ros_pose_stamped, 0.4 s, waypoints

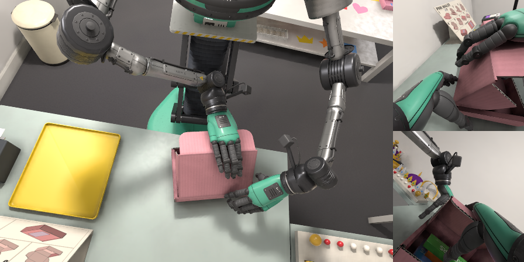R 459 69 887, 59 17 -79, 75 25 61, 96, tips 15 -13 123, 21 108 123, 4 106 126, -12 107 122, -28 104 102. L 516 127 832, -26 -21 -94, -63 77 0, 96, tips 15 12 123, 22 -106 124, 4 -106 125, -13 -107 122, -28 -105 102. Base. Camera 680 -75 1524, -43 7 -90, -6 99 10
right_pose: {position: {x: 0.4592, y: 0.0686, z: 0.8870}, orientation: {x: 0.557, y: 0.765, z: 0.255, w: 0.197}}
right_gripper: {position: 0.0960}
right_thumb: {thumb_x: 0.0151, thumb_y: -0.0129, thumb_z: 0.1227}
right_index: {index_x: 0.0210, index_y: 0.1081, index_z: 0.1233}
right_middle: {middle_x: 0.0039, middle_y: 0.1060, middle_z: 0.1257}
right_ring: {ring_x: -0.0125, ring_y: 0.1069, ring_z: 0.1216}
right_little: {little_x: -0.0284, little_y: 0.1044, little_z: 0.1022}
left_pose: {position: {x: 0.5165, y: 0.1269, z: 0.8317}, orientation: {x: 0.331, y: -0.929, z: 0.056, w: 0.159}}
left_gripper: {position: 0.0960}
left_thumb: {thumb_x: 0.0148, thumb_y: 0.0122, thumb_z: 0.1230}
left_index: {index_x: 0.0217, index_y: -0.1060, index_z: 0.1241}
left_middle: {middle_x: 0.0039, middle_y: -0.1064, middle_z: 0.1252}
left_ring: {ring_x: -0.0126, ring_y: -0.1071, ring_z: 0.1216}
left_little: {little_x: -0.0281, little_y: -0.1046, little_z: 0.1021}
base: {forward: 0.0000, left: 0.0000, turn_left: 0.000}

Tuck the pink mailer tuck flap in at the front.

right_pose: {position: {x: 0.4303, y: 0.0625, z: 0.8937}, orientation: {x: 0.573, y: 0.785, z: 0.192, w: 0.140}}
right_gripper: {position: 0.0957}
right_thumb: {thumb_x: 0.0150, thumb_y: -0.0109, thumb_z: 0.1236}
right_index: {index_x: 0.0210, index_y: 0.1014, index_z: 0.1252}
right_middle: {middle_x: 0.0039, middle_y: 0.1061, middle_z: 0.1257}
right_ring: {ring_x: -0.0124, ring_y: 0.1070, ring_z: 0.1216}
right_little: {little_x: -0.0277, little_y: 0.1037, little_z: 0.1024}
left_pose: {position: {x: 0.5130, y: 0.1260, z: 0.8307}, orientation: {x: 0.320, y: -0.932, z: 0.056, w: 0.163}}
left_thumb: {thumb_x: 0.0149, thumb_y: 0.0119, thumb_z: 0.1225}
left_index: {index_x: 0.0277, index_y: -0.0934, index_z: 0.1280}
left_middle: {middle_x: 0.0040, middle_y: -0.1059, middle_z: 0.1250}
left_ring: {ring_x: -0.0125, ring_y: -0.1071, ring_z: 0.1216}
left_little: {little_x: -0.0280, little_y: -0.1048, little_z: 0.1022}
base: {forward: 0.0001, left: 0.0000, turn_left: 0.000}
